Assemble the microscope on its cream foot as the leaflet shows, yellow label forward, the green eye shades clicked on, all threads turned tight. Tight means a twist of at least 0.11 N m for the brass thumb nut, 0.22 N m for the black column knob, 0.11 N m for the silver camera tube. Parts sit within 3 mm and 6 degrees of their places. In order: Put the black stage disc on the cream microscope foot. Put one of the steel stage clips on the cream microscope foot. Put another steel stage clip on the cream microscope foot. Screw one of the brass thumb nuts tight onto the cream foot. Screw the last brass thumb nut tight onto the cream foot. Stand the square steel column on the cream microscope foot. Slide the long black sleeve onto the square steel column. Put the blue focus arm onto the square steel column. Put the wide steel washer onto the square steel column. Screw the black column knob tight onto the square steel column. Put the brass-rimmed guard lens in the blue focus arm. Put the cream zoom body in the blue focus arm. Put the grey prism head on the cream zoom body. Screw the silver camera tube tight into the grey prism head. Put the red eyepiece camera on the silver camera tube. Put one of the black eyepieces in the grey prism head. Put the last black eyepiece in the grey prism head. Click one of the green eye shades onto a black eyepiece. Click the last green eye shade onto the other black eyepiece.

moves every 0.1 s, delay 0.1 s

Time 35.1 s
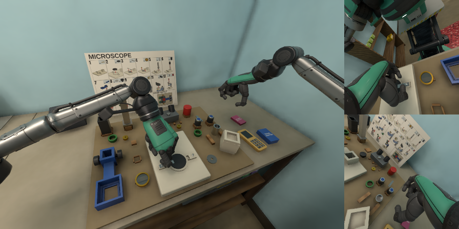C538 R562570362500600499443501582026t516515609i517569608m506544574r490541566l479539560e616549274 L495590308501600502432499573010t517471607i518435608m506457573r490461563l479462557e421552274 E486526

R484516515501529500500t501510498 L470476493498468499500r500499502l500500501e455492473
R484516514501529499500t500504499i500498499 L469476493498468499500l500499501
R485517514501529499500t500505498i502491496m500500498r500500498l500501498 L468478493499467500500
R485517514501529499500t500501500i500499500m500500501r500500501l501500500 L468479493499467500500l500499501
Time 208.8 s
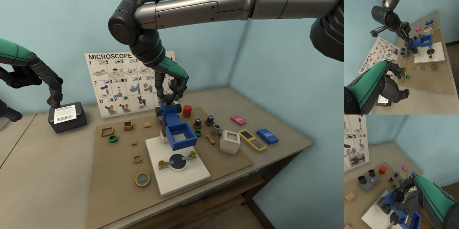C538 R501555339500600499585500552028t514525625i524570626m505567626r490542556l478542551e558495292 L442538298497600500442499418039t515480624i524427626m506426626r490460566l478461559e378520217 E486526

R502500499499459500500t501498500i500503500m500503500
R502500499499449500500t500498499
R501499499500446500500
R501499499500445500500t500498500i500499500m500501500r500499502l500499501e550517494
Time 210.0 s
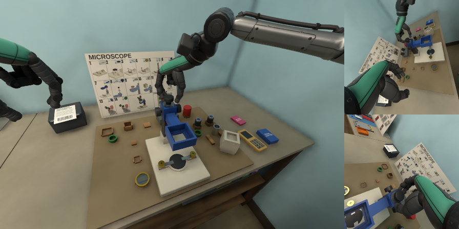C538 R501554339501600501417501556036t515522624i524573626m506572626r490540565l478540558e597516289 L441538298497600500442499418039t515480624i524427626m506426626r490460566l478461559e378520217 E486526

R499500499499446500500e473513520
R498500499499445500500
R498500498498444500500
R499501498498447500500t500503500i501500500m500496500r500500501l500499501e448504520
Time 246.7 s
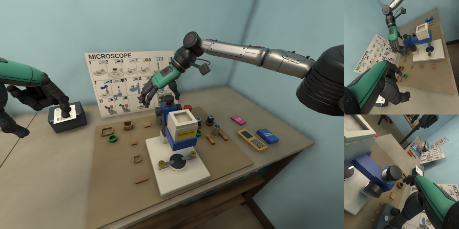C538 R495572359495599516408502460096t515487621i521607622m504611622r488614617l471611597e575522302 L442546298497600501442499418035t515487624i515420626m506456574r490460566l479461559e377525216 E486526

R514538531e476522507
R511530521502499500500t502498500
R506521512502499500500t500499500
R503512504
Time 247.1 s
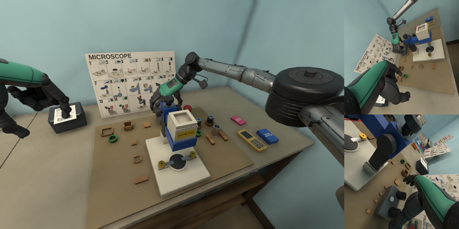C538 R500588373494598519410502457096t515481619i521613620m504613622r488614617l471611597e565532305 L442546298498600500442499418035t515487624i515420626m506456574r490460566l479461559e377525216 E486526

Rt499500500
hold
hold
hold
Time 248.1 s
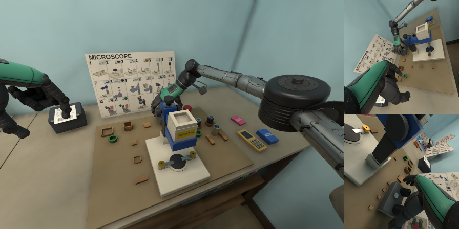C538 R500594374494598520410503457096t515480619i521613620m504613622r488614617l471611597e564535306 L442546298498600500442499418035t515487624i515420626m506456574r490460566l479461559e377525217 E486526

R500518498499500500500t500506503i500497502m500495503r500496503l500495503
R500513497i500496503m500494503l500495503
R500506498t500504502i500495503m500494502r500496503l500495503
Rt500503502i500494503m500494501r500494502
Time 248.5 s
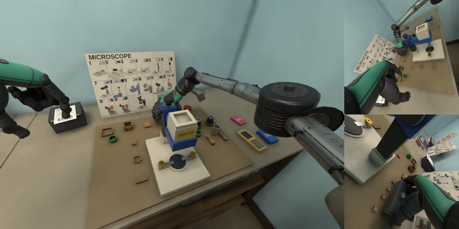C538 R500601374494598519410503457096t515485622i521611622m504609624r488611620l471606600e563539306 L442546298498600500442499418035t515487624i515420626m506456574r490460566l479461559e377525216 E486526

Rt500504501i500497501m500495500r500493501
Rt500501500m500495500r500494500
Rt500502501m500495500r500495500
Rm500494500r500495500
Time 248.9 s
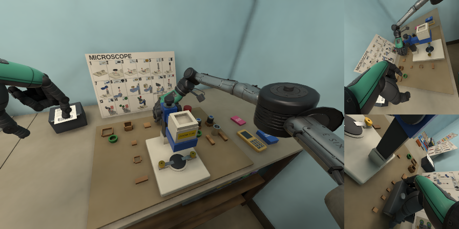C538 R500601374494598519410503457096t515483621i521610623m504602625r488602621l471603602e563540306 L442546298498600501442499418035t515487624i515420626m506456574r490460566l479461559e377525217 E486526

Rt501517506i500492503m500498501r500497500l501496503
Rt501529507i500488504m500497501
R501497499t501538506i500483504m500493500r500495501
R501494498m500491500l500499500
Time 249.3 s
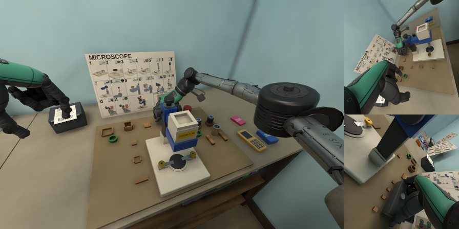C538 R500601374494598519410503457096t515485622i521607624m504601626r488600621l472601604e563540306 L442546298498600500442499418035t515487624i515420626m506456574r490460566l479461559e377525217 E486526

R500492498r500494501l500498501
R500491498t499533504i500488503m500490500r500493501l500498501
hold
hold
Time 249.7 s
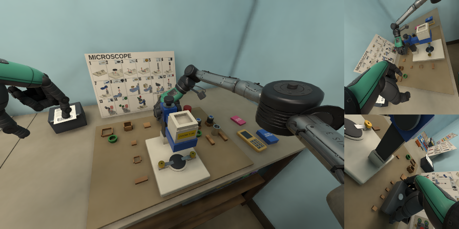C538 R500598374494598519410503457084t515499626i521599626m504597625r488596622l472597606e563538306 L442546298498600500442499418035t515487624i515420626m506456574r490460566l479461559e377525217 E486526

Rt501524499i499488502m500492500l500498501
Rr500498500
Rl500498501
R500504500i500488501m500493500
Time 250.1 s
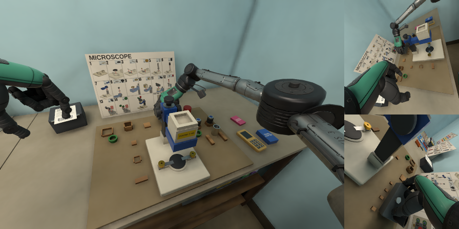C538 R500597374494598520410503457072t516507627i521595627m504595625r488594622l472596607e564538307 L442546298498600501442499418035t515487624i515420626m506456574r490460566l479461559e377526217 E486526

Rr500498500l500498501
Rm500493500
Rt500521498r500498500
Rr500498500l500499500
R500500500500500500500m500492500r500497500l500499501
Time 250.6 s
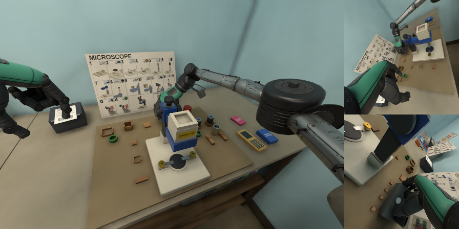C538 R500597374495598520410504457071t517508626i521594627m504594626r488593622l472593608e563538307 L442546298498600501442499418035t515487624i515420626m506456574r490460566l479461559e377526217 E486526

hold
R501502500t500519497i500487500m500491499l500499501
Rt501517496i500485499m500489499r500497500l500498501
Rt502521494i499483498m500485498l500498501
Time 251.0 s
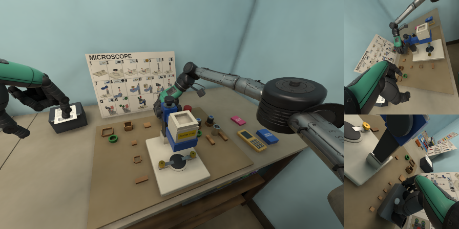C538 R500596374495598520410505457057t515518625i521591627m504590625r488590622l472591609e564537306 L442546298498600501442499418035t515487624i515420626m506456574r490460566l479461559e377525217 E486526

Rt502513497i499486499m500489499r500500499l501500500
Rt501496501i500497500m500499500r500505500l500504498
Rt501481500i500507500m500508500r500509500l500508497
Rt501479500i500509500m500510500r500508500
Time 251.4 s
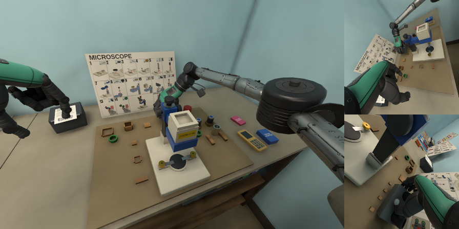C538 R500596374495598520410504457058t514515625i521589626m504588626r488592622l473591608e563537306 L442546298498600501442499418035t515487624i515420626m506456574r490460566l479461559e377525217 E486526

Rt501479498i500508499m501509499
Rt501487498i500503499m500503500l500502499
Rt501495499
Rt501497500i500502500m500502500r500503500l500503499
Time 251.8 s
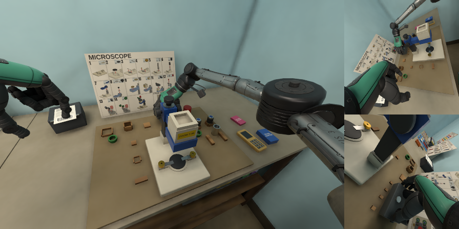C538 R500597374495598520410504457091t515492624i521598625m504598625r488598622l473597606e563537306 L442546298498600500442499418035t515487624i515420626m506456574r490460566l479461559e377525216 E486526

R501502498t501498500
R501503499500500501500
R501503499t501497499i500503500m500504500r500504500l500504498
hold
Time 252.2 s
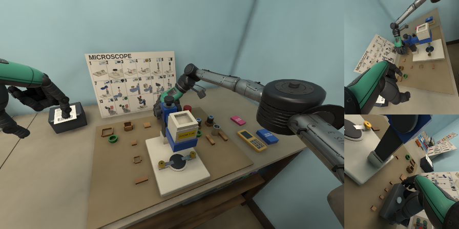C538 R500597374494598520410504457096t515489623i521600625m504600625r488601622l472600605e564538306 L442546298498600500442499418035t515487624i515420626m506456574r490460566l479461559e377525217 E486526

R500500498t501500500i500502500
Rt501499499i500503499m500504500r500504500l500502499
R500499499r500503500
Rt501498499i500504498m500504499r500503499l500503498
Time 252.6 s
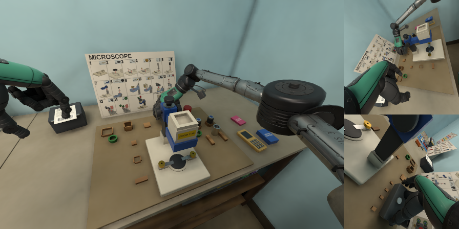C538 R500598374494598520410503457096t515487622i521603625m504604625r488605622l472603603e564538306 L442546298498600500442499418035t515487624i515420626m506456574r490460566l479461559e377525217 E486526

Rt502496499i500504498m500504498r500503498l500504497
R501499498l500503498
Rt501493497i500508496m500505497r500505497l499507496
R500497499t499499500i500504498m500501500r500501500l499504498
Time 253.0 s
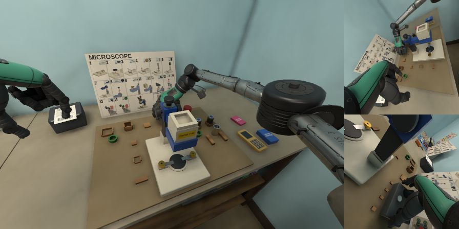C538 R500598374494598520410503457096t517483621i521605625m504609624r488609620l473605602e564538306 L442546298498600500442499418035t515487624i515420626m506456574r490460566l479461559e377525217 E486526

R500492499t498499499i500510495m500503499r500503498l500504497
R500484499m500502499r500502499
R501475499l500502498
R501469499i501506497
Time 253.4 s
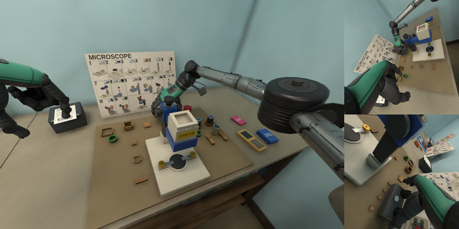C538 R500594374494598520410503457096t515481620i521610622m504613622r487613618l472609599e564537306 L442546298498600500442499418035t515487624i515420626m506456574r490460566l479461559e377525216 E486526

R501470499l499503498
R501477498l499503498
R501487498
hold
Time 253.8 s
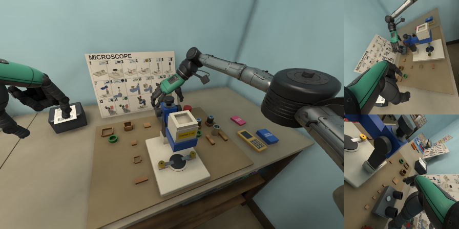C538 R500582374494598520410503457096t515481620i521612621m504614621r487613618l472611598e564532306 L442546298498600500442499418035t515487624i515420626m506456574r490460566l479461559e377525217 E486526

R500499499
hold
hold
hold
hold
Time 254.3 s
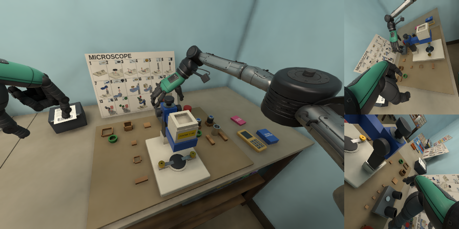C538 R500582374494598520410503457096t515481620i521612621m504614621r487613618l472611597e564532306 L442546298498600500442499418035t515487624i515420626m506456574r490460566l479461559e377525217 E486526

hold
Rt500501500i501501499m501499500r500495501
Rt500504502i501498501m501497502r500469502l501484508
Rt500506503i502495502m502495503r501436481l504451506
Rt500506503i502496502m502494503r502438455l507433481
Rr503465450l506450456
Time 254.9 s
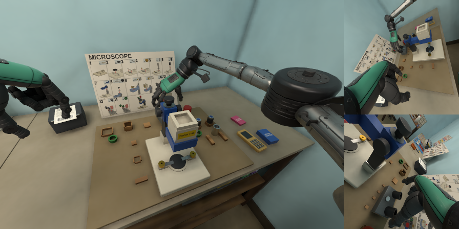C538 R500582374494598520410503457096t515485622i523606624m505610624r488559609l474573606e564532306 L442546298498600500442499418035t515487624i515420626m506456574r490460566l479461559e377525217 E486526

Rl503480460
Rl501498483
Rr500501497l501500497
Rr500501499l501500498
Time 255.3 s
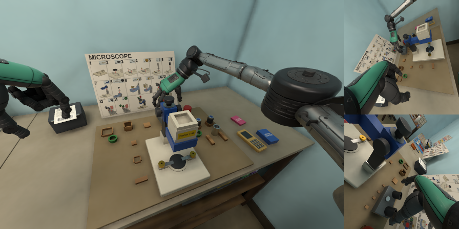C538 R500582374494598520410503457096t515488623i524606624m506607625r490540567l479538563e564532306 L442546298498600500442499418035t515487624i515420626m506456574r490460566l479461559e377525217 E486526

hold
hold
Rl500500499
hold
hold
Rl500501499
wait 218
R500494499499503501500t500509501i500493501m500495500e499496499
R500489499499507502500m500489500e505492498
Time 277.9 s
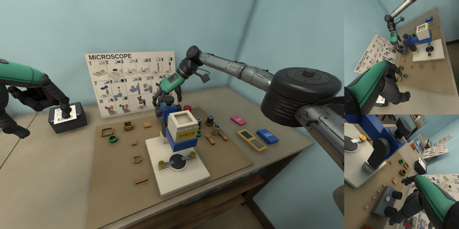C538 R500582374494598520410503457096t515488623i524606624m506607625r490540566l479539560e564532306 L442546298498600500442499418035t515487624i515420626m506456574r490460566l479461559e377525216 E486526

R499484499499514502500t500508501i500493501m500494501
R496481500498519502500i500495500m500494500
R491479501498525503500t500505501i500498500m500498500r500500499
R485481503498528503500t500513501i500495501m500494500r500500497l500500498
